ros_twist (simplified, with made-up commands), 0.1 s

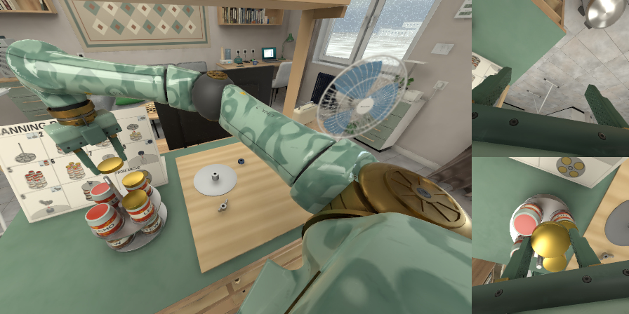R 607 -109 219, -1 -1 -100, 5 -100 0, 54. L 443 315 309, 43 0 -90, -1 100 -1, 110. Base. Head -52 39. Camera 161 -67 489, 48 -61 -63, -78 -62 0

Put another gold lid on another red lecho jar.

right_twist: {linear: {x: 0.005, y: 0.118, z: -0.068}, angular: {x: 0.00, y: -0.01, z: 0.34}}
right_gripper: {position: 0.042}
left_twist: {linear: {x: 0.000, y: 0.000, z: 0.000}, angular: {x: 0.00, y: 0.00, z: 0.00}}
left_gripper: {position: 0.110}
cmd_vel: {linear: {x: 0.000, y: 0.000}, angular: {z: 0.00}}
head: {pan: 0.00, tilt: 0.00}
